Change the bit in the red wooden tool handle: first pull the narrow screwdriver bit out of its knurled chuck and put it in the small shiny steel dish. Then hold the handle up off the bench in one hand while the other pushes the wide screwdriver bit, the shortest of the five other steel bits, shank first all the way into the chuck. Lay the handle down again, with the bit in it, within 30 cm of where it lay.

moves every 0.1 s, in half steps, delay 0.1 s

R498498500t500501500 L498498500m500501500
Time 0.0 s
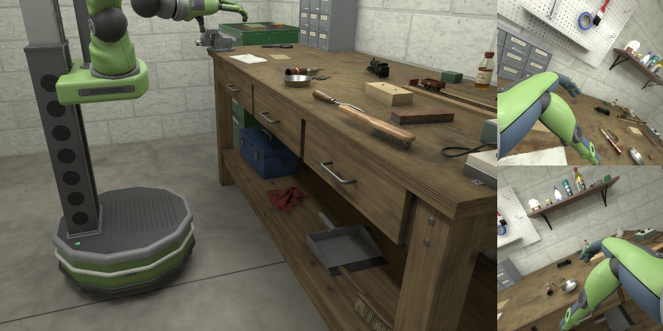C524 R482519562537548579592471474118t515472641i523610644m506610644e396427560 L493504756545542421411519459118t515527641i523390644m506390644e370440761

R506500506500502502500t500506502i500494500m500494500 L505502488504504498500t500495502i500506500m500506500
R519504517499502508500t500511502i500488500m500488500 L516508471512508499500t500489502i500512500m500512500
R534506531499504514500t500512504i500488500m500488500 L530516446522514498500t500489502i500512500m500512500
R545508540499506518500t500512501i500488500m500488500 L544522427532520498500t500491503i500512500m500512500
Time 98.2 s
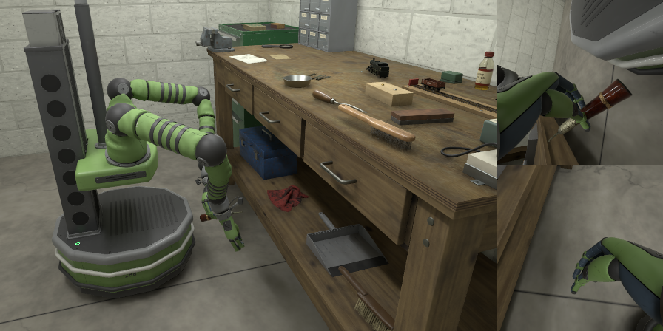C524 R490744603529584546511545411010t515529646i523554644m506554643e470614543 L463741654552583481537498593023t515477647i523439644m506438644e436623750

R500444500e500446502 L498442500e498446502
R500442500e500444502 L498440502e500444502
R498446502e500450500 L498448502e498450502
R498446500e500448500 L500446502e500448500
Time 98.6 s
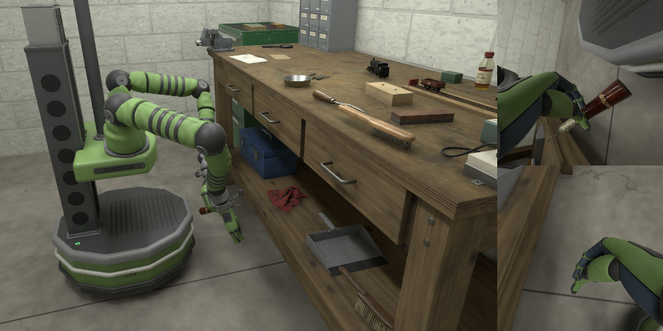C524 R490734603529584546511545411010t515529646i523554644m506554643e470604543 L463731654552583481537498593023t515477647i523439644m506438644e436613750

R498444500e500448500 L500444500e500448500
R500444500e500446502 L500444500e500446500
R500446500e500448502 L498444500e498450502
R500444502e500448502 L498444500e498448500
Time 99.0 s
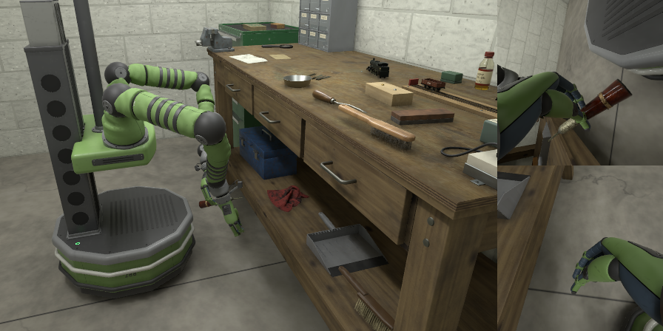C524 R490725603529584546511545411010t515529646i523554644m506554643e470595543 L463722654552583481537498593023t515477647i523439644m506438644e436604750

R500442500e500444502 L498440500e498444502
R498438500e500440500 L500438500e500442500
R498440500e500442502 L498440500e500444500
R498440500e500442500 L500440500e500444502
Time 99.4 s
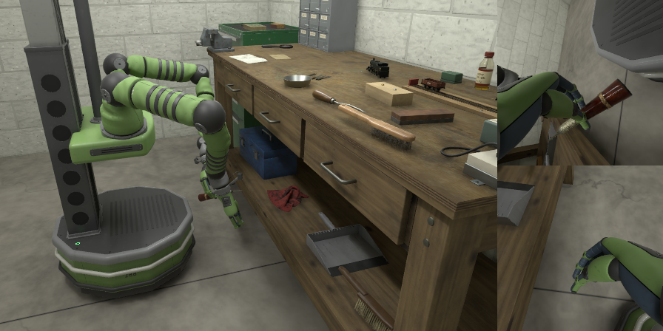C524 R490716603529584546511545411010t515529646i523554644m506554643e470586543 L463712654552583481537498593023t515477647i523439644m506438644e436595750

R500446500e500450502 L498446500e498450502
R500444500e500448500 L500444500e500448502
R500450502e500452502 L498448500e500452502
R498448500e500452502 L498448502e500452500
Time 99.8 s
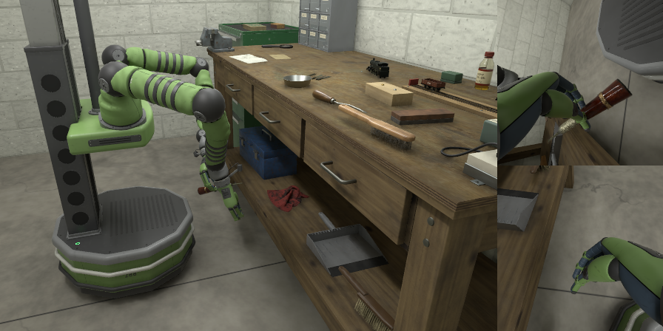C524 R490707603529584546511545411010t515529646i523554644m506554643e470577543 L463703654552583481537498593023t515477647i523439644m506438644e436585750

R498450502e500452502 L498450500e498452500
R498446500e500448500 L498446502e498448500
R500440500e500444500 L500440500e500442500
R500442500e500444500 L498440500e500444502
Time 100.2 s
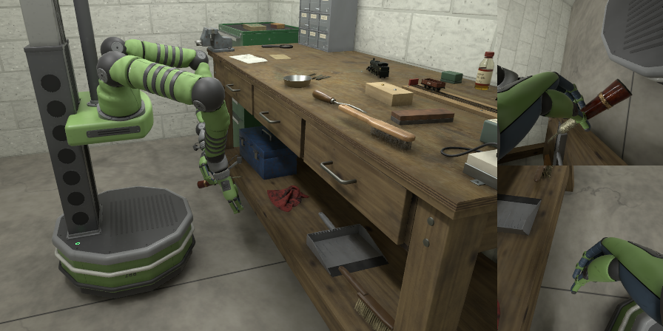C524 R490698603529584546511545411010t515529646i523554644m506554643e470568543 L463695654552583481537498593023t515477647i523439644m506438644e436577750

R500444500e500446502 L498444500e500448502
R498448500e502450502 L498448500e498452502
R498446500e500448502 L500446502e498450502
R498442500e500446502 L500442500e498446502
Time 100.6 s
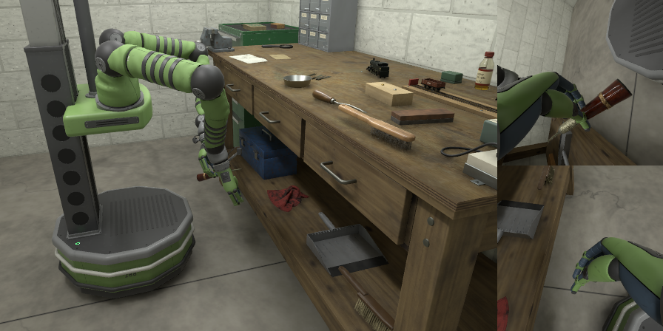C524 R490689603529584546511545411010t515529646i523554644m506554643e470559543 L463686654552583481537498593023t515477647i523439644m506438644e436568750

R498442502e500444502 L498440500e498444502
R498440502e500444502 L498440500e500444500
R500442502e500446502 L498442502e500446500
R500444500e500446500 L498444502e500446502
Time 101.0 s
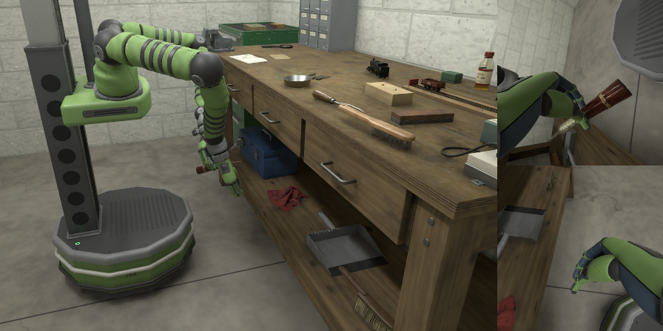C524 R490680603529584546511545411010t515529646i523554644m506554643e470550543 L463676654552583481537498593023t515477647i523439644m506438644e436558750

R500448500e500450500 L498448500e498452502
R498448500e500450500 L498448500e498452502
R498448500e500450502 L498448500e498452500
R498452500e500452502 L498450500e498454502
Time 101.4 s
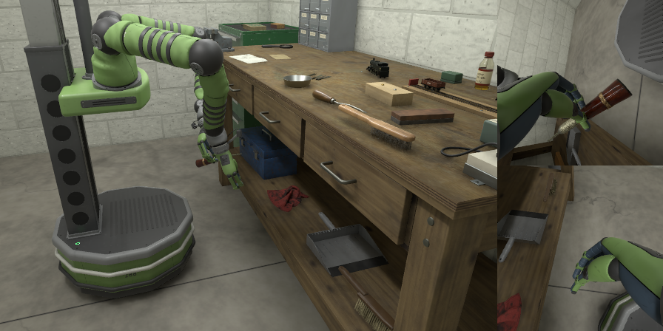C524 R490671603529584546511545411010t515529646i523554644m506554643e470541543 L463668654552583481537498593023t515477647i523439644m506438644e436550750

R498458500e500460502 L498458500e496462502
R498466500e500468502 L498466500e496470502
R498474500 L500474502
R498484500
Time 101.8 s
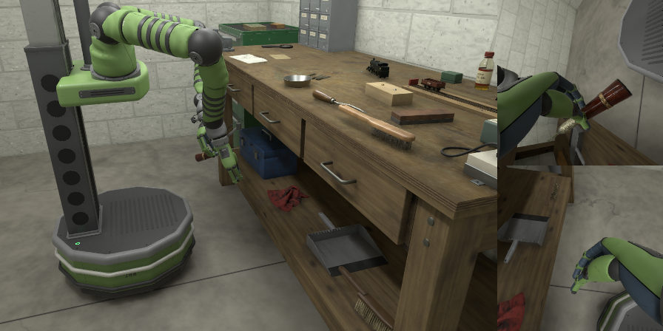C524 R490664603529584546511545411010t515529646i523554644m506554643e470533543 L463661653552583481537498593023t515477647i523439644m506438644e436543750

hold
L498494500
hold
hold
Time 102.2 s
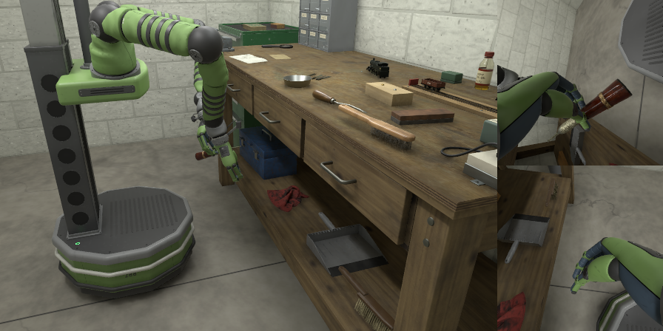C524 R490663603529584546511545411010t515529646i523554644m506554643e470532543 L463660654552583481537498593023t515477647i523439644m506438644e436541750

hold
E502493
E505470
E511437
E517406
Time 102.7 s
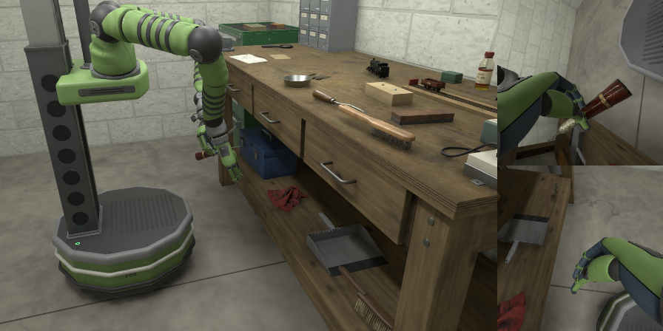C524 R490663603529584546511545411010t515529646i523554644m506554643e470532543 L463660654552583481537498593023t515477647i523439644m506438644e436541750

E520388
E520391
E515415
hold
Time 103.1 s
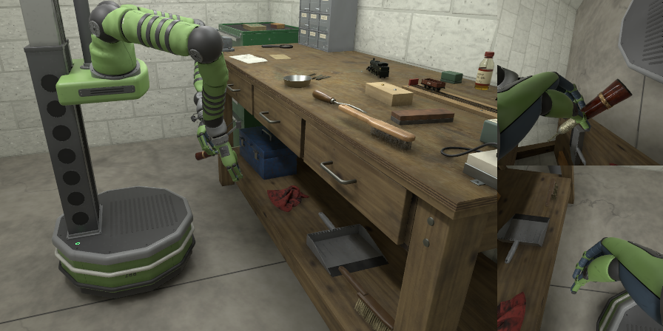C524 R490663603529584546511545411010t515529646i523554644m506554643e470532543 L463660654552583481537498593023t515477647i523439644m506438644e436541750

hold
hold
hold
hold
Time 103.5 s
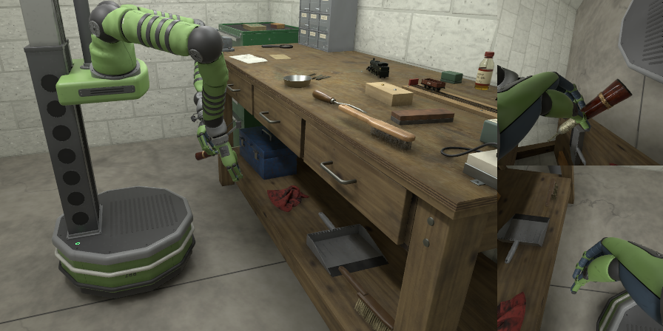C524 R490663603529584546511545411010t515529646i523554644m506554643e470532543 L463660654552583481537498593023t515477647i523439644m506438644e436541750

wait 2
R500470500500498500500 L498472500
R500442500500496498500 L498444500496500500500
R500404498502494496500 L500410500494500500500
R498384498502492496500e489396481 L500392500492500499500
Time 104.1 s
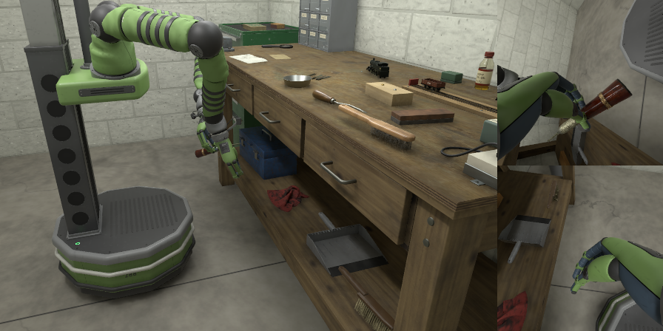C524 R490658603528584546513545411010t515529646i523554644m506554643e470528542 L463655653552583481537499593023t515477647i523439644m506438644e436538750

R500368498502492496500e483380481 L500380500492502499500
R500364498502490496500e477372484 L500376498
R500362498502490496500e471366490 L500374500494502502500
R498364498502490496500e464362497 L500374498492500501500
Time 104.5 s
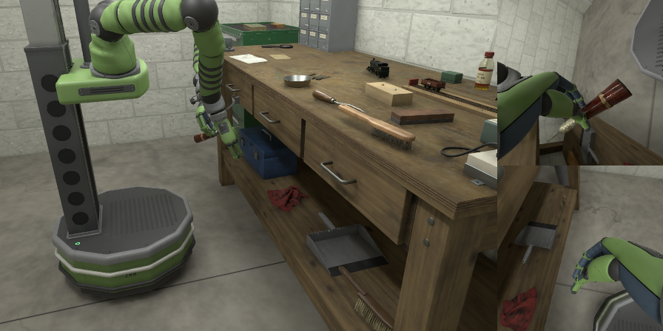C524 R490636603528583549518545413010t515529646i523554644m506554643e468509539 L463635653552582477537502593023t515477647i523439644m506438644e435524755

R498362498502490496500e454358498 L500374500492500501500
R500364498502490496500 L500374500492498499500
R502362498502490494500 L502374500492498499500
R504364500504488494500 L500374498492496501500
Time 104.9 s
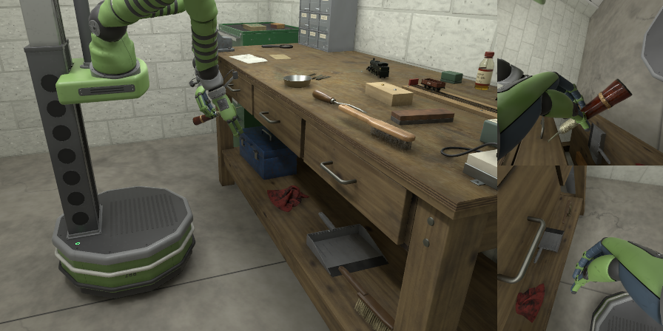C524 R490614602527581551524546414010t515529646i523554644m506554643e461486539 L464614653551582474537507593023t515477647i523439644m506438644e432508759

R504362502504488496500e412354525 L502376498492494501500t501477499m500510495
R508362505504486496500 L504374496492492501500
R508364505504486496500 L506376496492492499500
R510364507504486496500 L506374496492490499500
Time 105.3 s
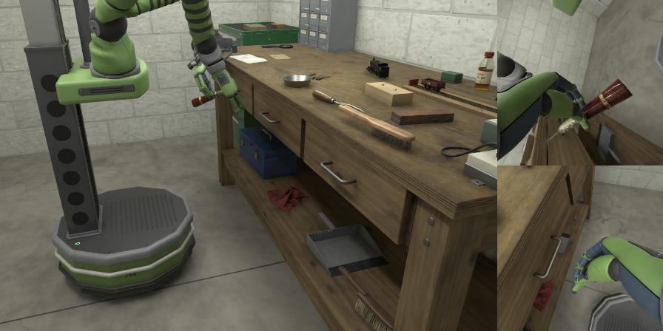C524 R491591602525580555531547417010t515529646i523554644m506554643e447461543 L464593652551581472533511594023t515476647i523438644m506438644e426493763

R511364507504486496500 L508376499492488501500
R515364509504486498500 L508376497492486501500
R525370516504484498500 L516380499492484501500
R534376527504484498500e415446535 L524384500492480501500
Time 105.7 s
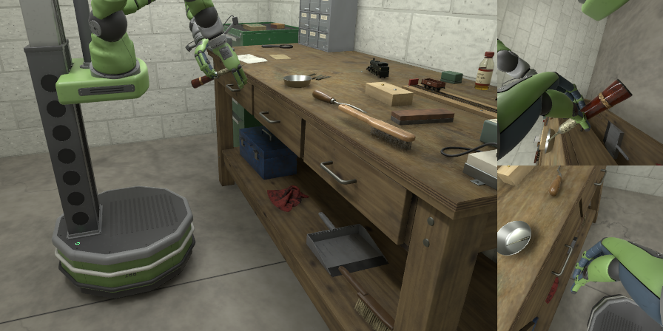C524 R493568604522578559538548421010t515529646i523554644m506554643e428440552 L466573652552580472527516595023t515476647i523438644m506438644e418479764

R547384540504482498500e444470520 L540392507492476501500
R558392551504482500500 L557402511492472501500
R569404562504480502500 L573420516492468499500
R579414570504480504500 L585438519492466499500
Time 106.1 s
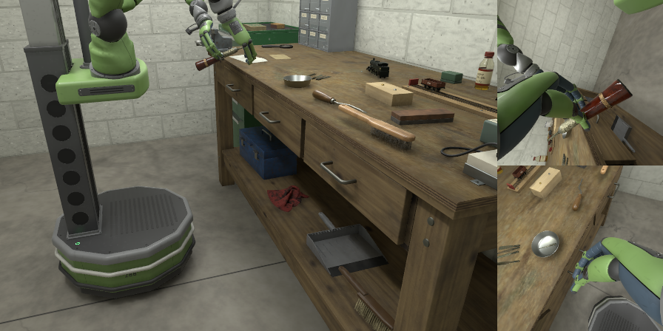C524 R502549610517577562546549426010t515529646i523554644m506554643e416432558 L474555653555580476513520597023t515476647i523438644m506438644e410467763

R582424577504482504500 L590456523494464500500
R584430581504482504500 L594466525494464500500
R584438585502484502500 L598476528496464500500e515482461
R583444591502486502500 L602484528494464500500e523490462
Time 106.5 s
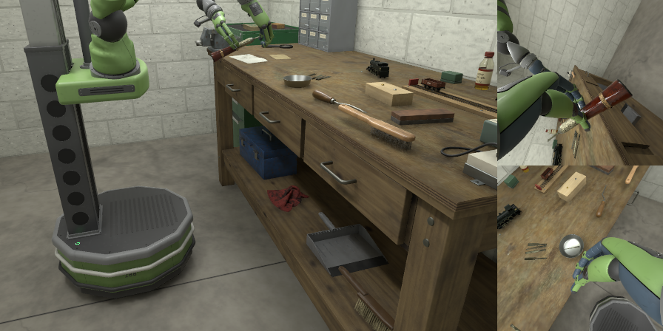C524 R516536623508576565552552433010t515529646i523554644m506554643e424436556 L490548657559579485493524597023t515476647i523438644m506438644e409460758

R581454597500488502500 L608494531496466500500e531500458
R578462602500490502500 L610504533496466500500e538504455
R576472608500490500500 L604512532496470500500e539512457
R573478614500492500500 L594518529496474500500e541518461
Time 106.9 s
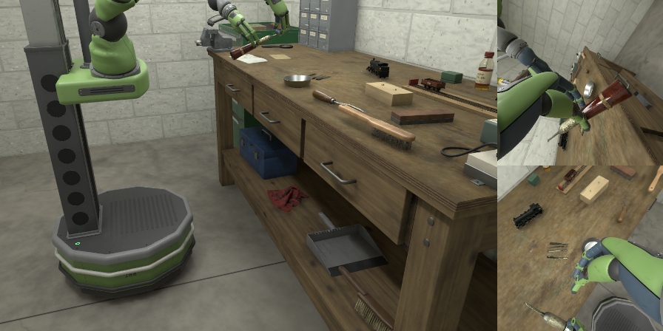C524 R529528639501576565556553437010t515529646i523554644m506554643e440445558 L508548662560580495473526593023t515476647i523438644m506438644e413459751

R569490616500494500500 L578518526498478500500e537520469
R563498617500496500500 L561516519500484500500e530520474
R554512611500496500500 L535508513500490500500e519512483
R540522599 L516504505
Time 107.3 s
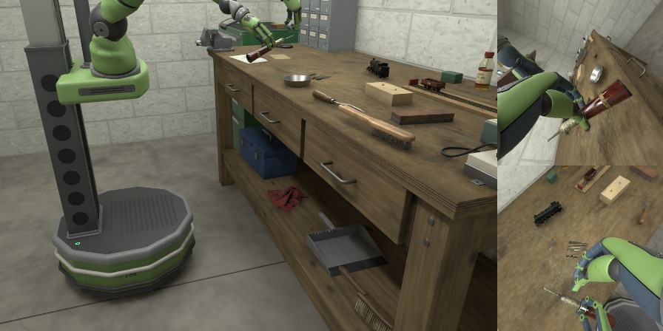C524 R542527659498576565558553439010t515529646i523554644m506554643e457455569 L522551667560580501462527589023t515476647i523438644m506438644e419462745

R524532578 L502498502500498498500
R510536557
R501528532
R497514516
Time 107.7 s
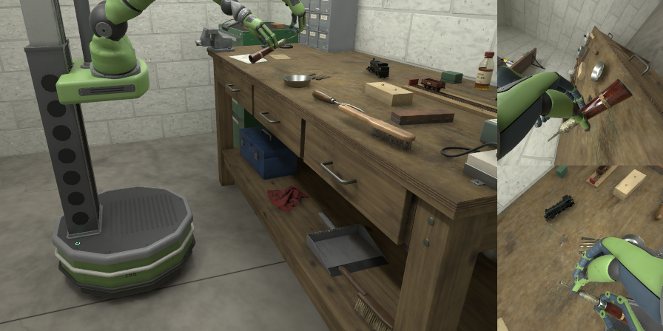C524 R546533672497576565559553439010t515529646i523554644m506554643e465462580 L523551667560580502461527588023t515476647i523438644m506438644e421462744

hold
hold
hold
Lt503477499
hold
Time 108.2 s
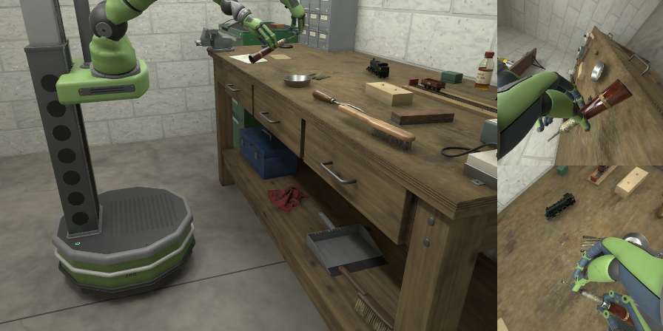C524 R546534673498576565559553439010t515529646i523554644m506554643e466463581 L523551667560580502461527588023t515476647i523438644m506438644e421462744

hold
R498498500500498500500
hold
L496496500
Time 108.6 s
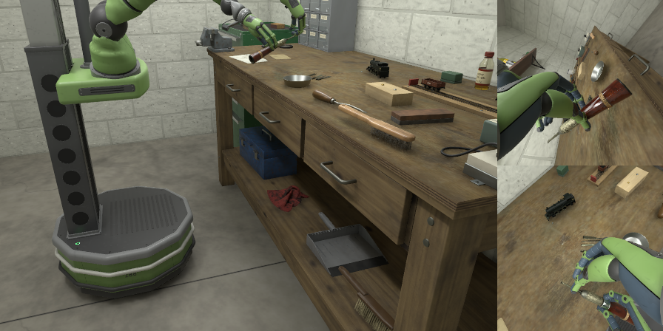C524 R546534673498576565559553440010t515529646i523554644m506554643e466463581 L523551667560580502461527588023t516476648i523438644m506439644e421462744

hold
hold
R499510512498500502500 L496498502
R500520522498498506500
R501532532495496508500
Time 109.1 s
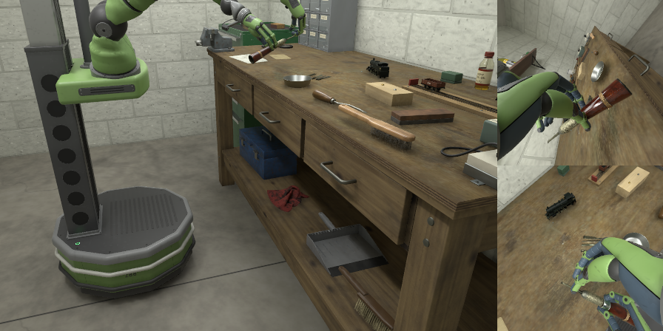C524 R546535673497576565559553440010t515529646i523554644m506554643e467464582 L523551667560580502461527588023t516476648i523438644m506439644e420462744

R500532532
R498528528
R496520520 Lt501477498
R497510512500500500500
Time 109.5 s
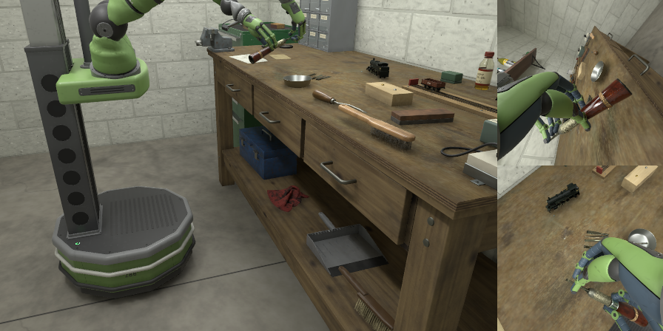C524 R546540678493577563559554440010t515529646i523554644m506554643e470468587 L523551667560580502461527588023t516476648i523438644m506439644e420462744

hold
hold
Rt500503500i500498500m500498500
Rt500505499i500496500m500495500
Ri500496500
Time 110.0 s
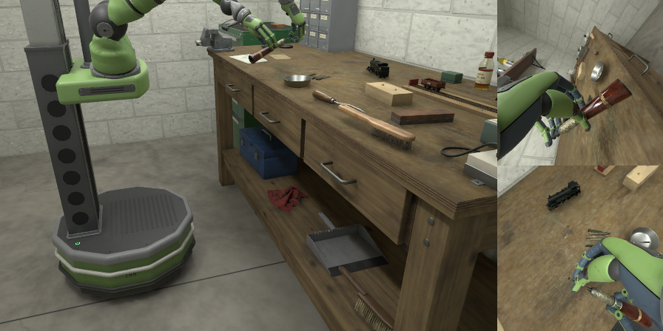C524 R546541679493577563559554440008t515530646i523553644m506553644e471469588 L523551667560580502461527588023t515477647i523438644m506439644e420462744

Rt500505499i500496500m500495500
Rt500501500i500499500m500499500
Rt500504500i499498499m500498499
Ri499497498
Rt500506500
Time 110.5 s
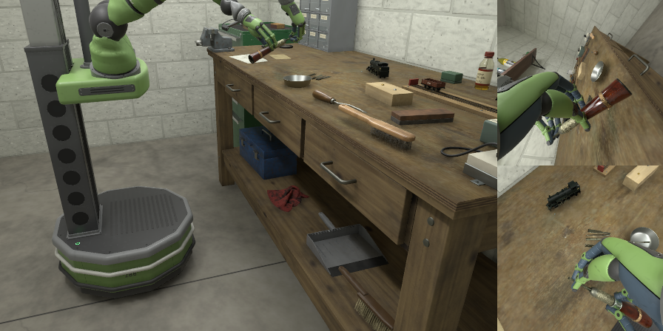C524 R546541679493577563559554440002t515533646i523551644m506551644e471469588 L523551667560580502461527588023t515477647i523438644m506438644e420462744

Rm500498499
hold
hold
hold
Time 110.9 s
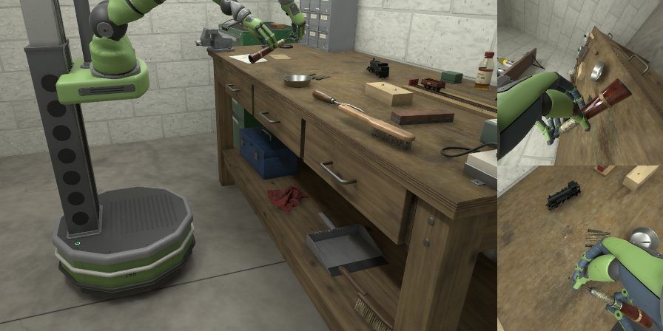C524 R546541679493577563559554440001t515534646i523550643m506550644e471469588 L523551667560580502461527588023t515477647i523438644m506438644e420462744

hold
R496498500
R494498500
hold
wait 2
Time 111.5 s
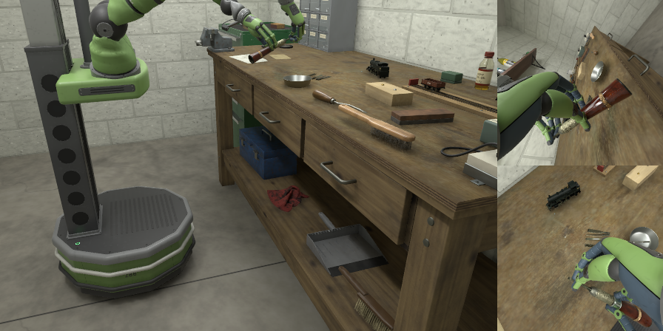C524 R546541679493577563559554440001t515534646i523550643m506551644e471469588 L523551667560580502461527588023t515477647i523438644m506438644e420462744

R496498500
R492498497
R490500495m500497498
R488500495
R488500495
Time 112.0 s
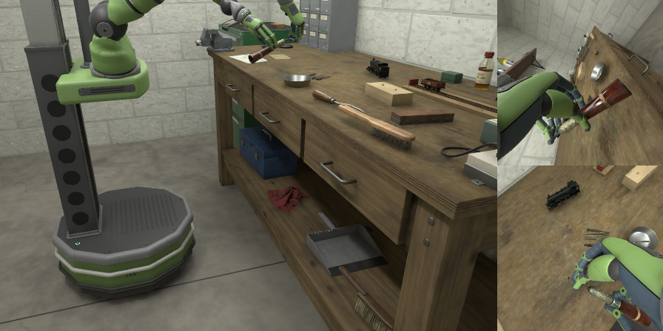C524 R545542679493577563559554440001t515534646i523550643m507551644e470469587 L523551667560580502461527588023t515477647i523438644m506438644e420462744

R490500495
hold
L498496500
hold
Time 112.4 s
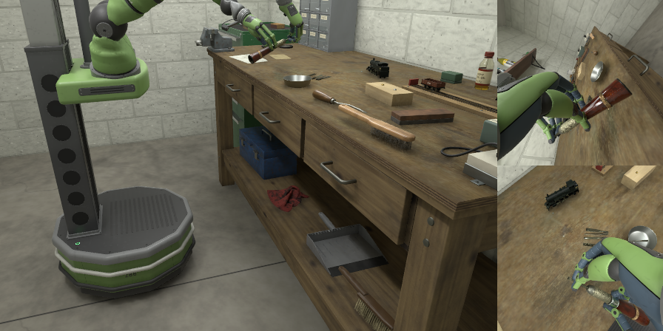C524 R544542678493577563559554440001t515534646i523550643m507551644e470468586 L523551667560580502461527588023t515477647i523438644m506438644e420462744

hold
hold
R494500500i500498500
R492500497
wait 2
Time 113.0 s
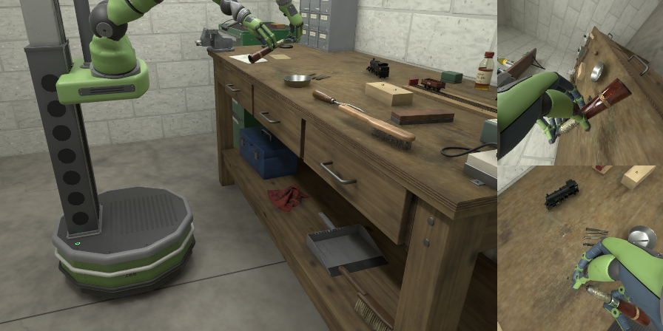C524 R544542678493577563559554440001t515534646i523550644m507551644e470468586 L523551667560580502461527588023t515477647i523438644m506439644e420462744

hold
hold
Rt500502500i500499500m500498500
Rt500499500i500501500m500500501
Rm500501500
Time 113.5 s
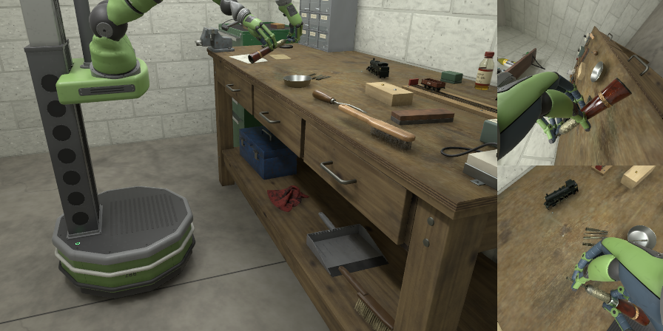C524 R544542678493577563559554440001t515534646i523550644m507551644e470467586 L523551667560580502461527588023t516477647i523438644m506439644e420462744

Rt500498500i500502500m500502499
Rt500498500i500503500m500503499
Rt500497501i500503500m500503500
Rt500497500i500503500
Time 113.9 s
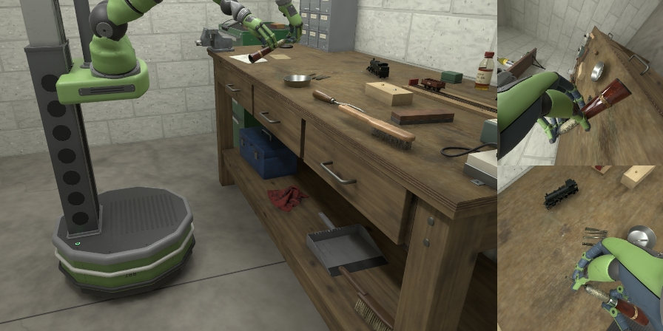C524 R544542678493577563559554440006t515532646i523553644m507553643e470467586 L523551667560580502461527588023t515477647i523438644m506439644e420462744

Rt500497500
Rt500497500
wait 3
R499480486
R499462468
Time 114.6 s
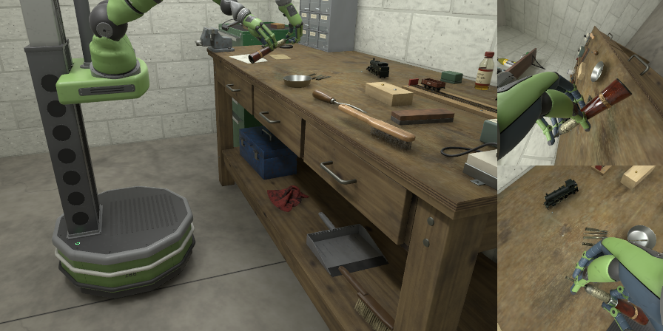C524 R544542678493577563559554440012t515528647i523555644m507554644e470468586 L523551667560580502461527588023t515477647i523438644m506439644e420462744

R497448436498502496500m499500500
R493448411499504492500
R488460391499504486500
R483472378499506482500 L500498500500500502500
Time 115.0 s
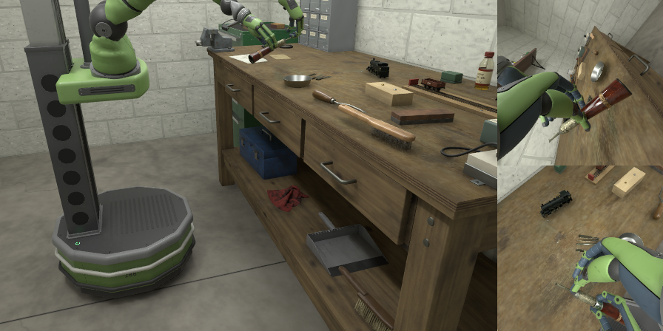C524 R544535667496578563559552439012t515528647i523555644m506555644e466463579 L523551667560580502461527588023t515477647i523438644m506439644e420462744

R480484372500506480500 L508504503501496508500
R478488372500508480500 L520510506503494516500
R478490372498508480500 L531516508504490524500
R478492372498508480500 L539520511504488530500
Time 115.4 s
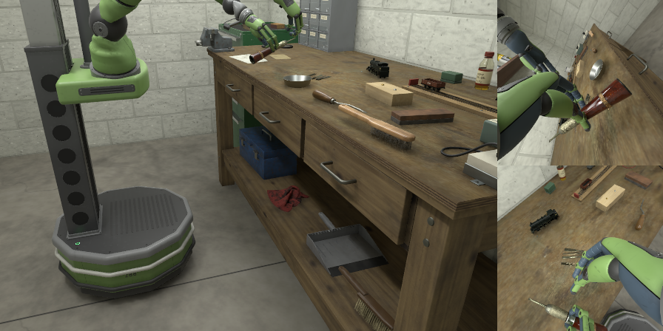C524 R541532646508578563562545436012t515528647i523555644m506555644e453453566 L525553668556583504458524587023t515477647i523438644m506438644e421461741

R478492374498508480500 L543522511503486532500
R477492378500508480500 L543522511503486532500
R480490390499508482500 L543522511505488533500
R482492402499506484500 L543522513505488533500
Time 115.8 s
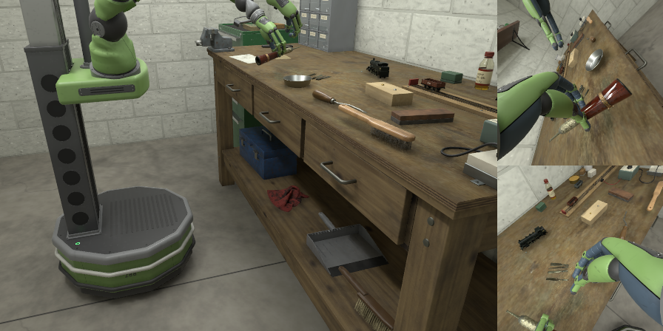C524 R539531625520577561564537433012t515528647i523555644m506555644e438444558 L531558670538592509448513584023t515477647i523438644m506438644e425459725

R484494423499504488500 L539528511505488535500
R487496439499504490500 L533536511505486533500
R491496463 L524548506506488531500
L514556503506488527500
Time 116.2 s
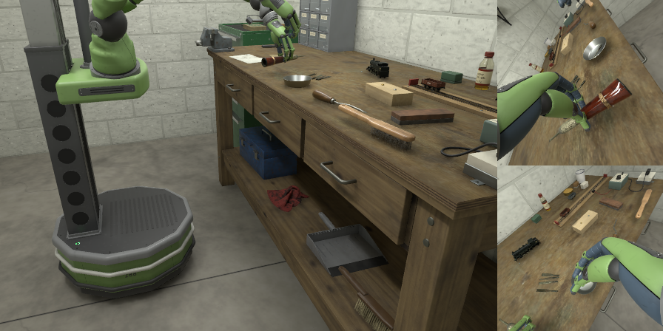C524 R537530611527575560565532431012t515528647i523555644m506555644e428438556 L537564672518597514441499581023t515477647i523438644m506438644e431464710

L506552502
L500542502501496508500
L498524502500498502500
hold
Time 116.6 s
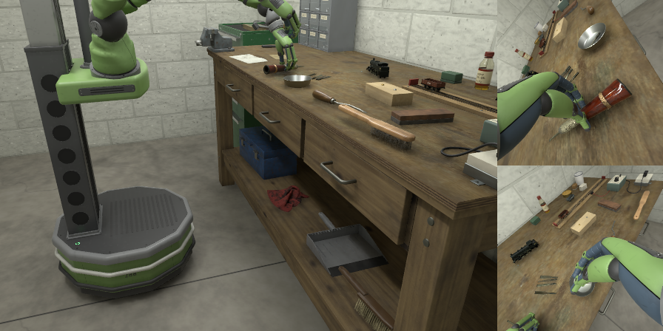C524 R537530610528575560565532431012t515528647i523555644m506555644e426438556 L538573672508598517438492578023t515477647i523438644m506438644e436473703

hold
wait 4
L498498504
R498496504
hold
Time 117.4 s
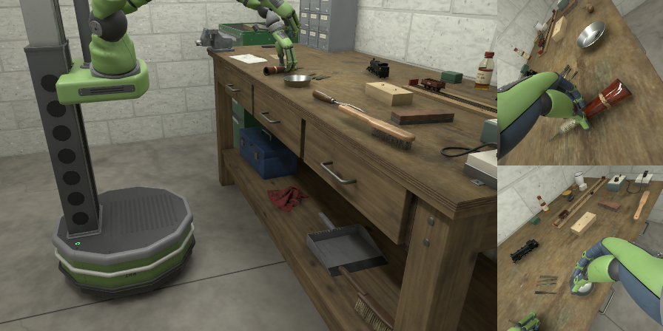C524 R537530610528575560565532431012t515528647i523555644m506555644e426438556 L538573672507598517438492578023t515477647i523438644m506438644e437474703

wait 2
Lt501483500i498512496m500508497
Lt500494500i499504499m500503499
Lt500501500i500499500m500499500
Lt500501500i500499500m500499500
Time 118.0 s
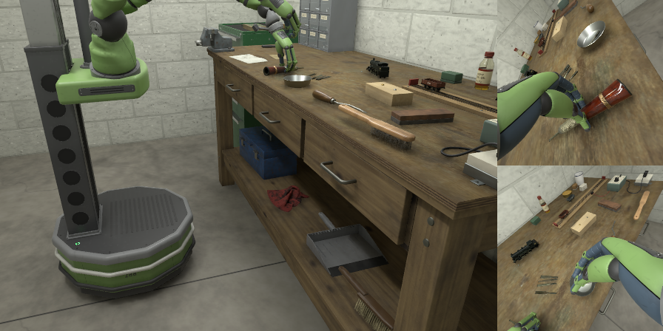C524 R537530610528575560565532431012t515528647i523555644m506555644e427438556 L538573672508598517438492578024t515477647i523438644m506438644e437474703

Lt500502500i500498500m500498500
Lt500502500i500498500m500498500
Lt500503500i500496500m500496500
Lt500503500i500495500
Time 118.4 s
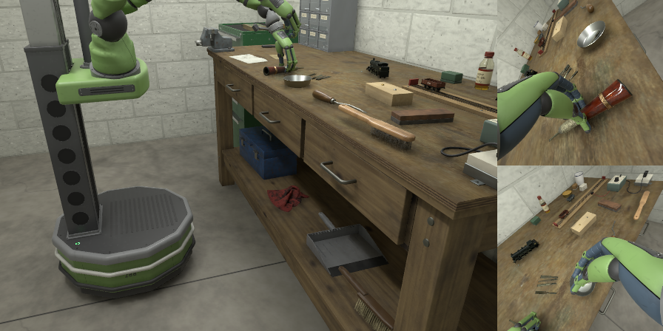C524 R537530610528575560565532431012t515528647i523555644m506555644e427438556 L538573672508598517438492578029t515480647i523436644m506436644e437474703

hold
hold
L496496500i501498500
L494474498
